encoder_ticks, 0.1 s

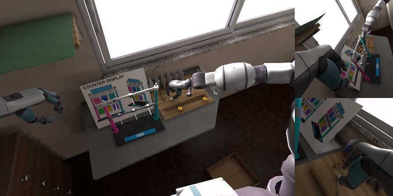R joints 111 37 -106 100 48 -31 49, 770 11 64, 9 14 -99, 76 63 16, 12, tips 21 36 153, 23 80 155, 8 55 93. L joints 119 104 -74 105 128 -71 -45, 508 584 419, 15 -14 -98, -69 70 -21, 24, tips 21 -35 153, 30 -80 155, 6 -80 155. Torso joints 429. Base. Camera 132 279 865, 63 -9 -77, -21 -98 -5
3311,2471,841,3190,2598,1692,2600,12,21,36,153,23,80,155,8,55,93,3407,3235,1211,3242,3500,1240,1540,24,21,-35,153,30,-80,155,6,-80,155,429,0,0,2048

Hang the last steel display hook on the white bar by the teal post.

3352,2463,785,3170,2692,1778,2465,11,21,36,153,23,80,155,8,55,93,3407,3235,1211,3242,3500,1240,1540,25,22,-35,153,30,-81,155,6,-80,155,429,0,0,2048
